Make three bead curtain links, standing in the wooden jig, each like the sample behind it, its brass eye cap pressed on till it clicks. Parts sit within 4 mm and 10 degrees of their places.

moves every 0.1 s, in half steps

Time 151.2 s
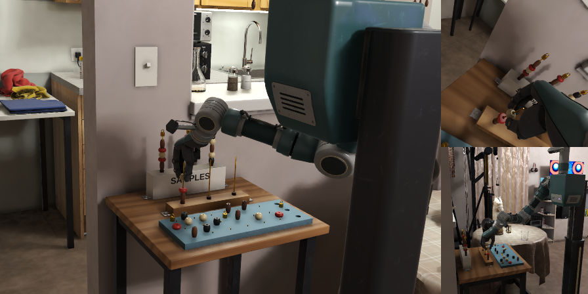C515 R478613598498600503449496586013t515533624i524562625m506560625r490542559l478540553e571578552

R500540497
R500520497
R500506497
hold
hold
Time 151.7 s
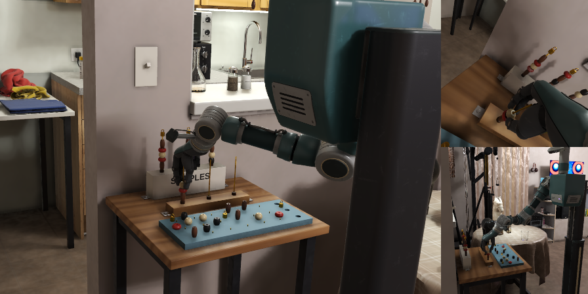C515 R478617598498600504449496586013t515533624i524562625m506560625r490542559l478540553e572579550

Rt500504499i500497499m500499500
Rt500501500i500499500
Rt500499500i500501500m500501500
Rt500499500i500502500m500501500
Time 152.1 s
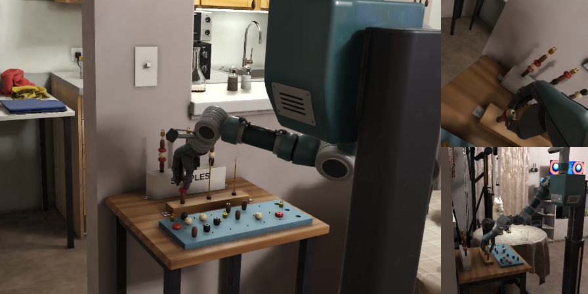C515 R478617598498600504449496586014t515532625i524563626m506560625r490542559l478540553e572579550

Rt500498500i500502500m500502500
Rt500498500i500503500m500503500
Rt500494500i500505500m500507500r500500501l500500501
Ri500503500r500500502l500499503
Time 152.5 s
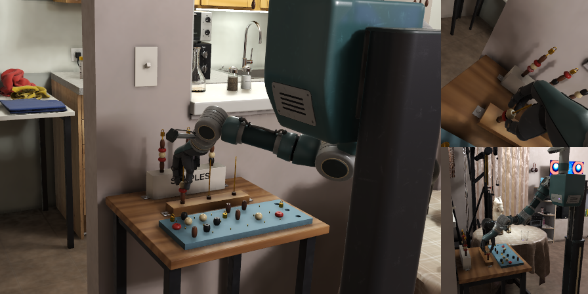C515 R478617598498600504449496586022t515529625i524567625m506564625r490542559l478540554e572579550

Rr500501503l501499504
Rr500501503l501499504
Rr500500502
Rr500500502l500500502
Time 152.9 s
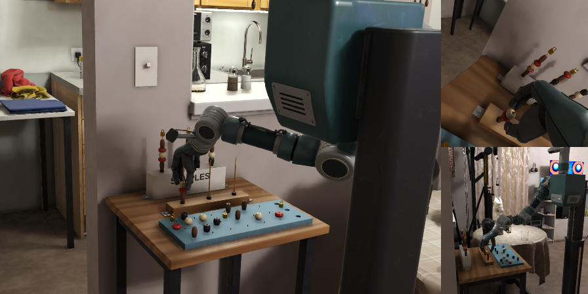C515 R478617598498600504449496586028t515525625i524568625m506568625r490542563l479539558e572579550

R500496497r500499501
R500482497r500499501
R500464497r500499501
R500440497
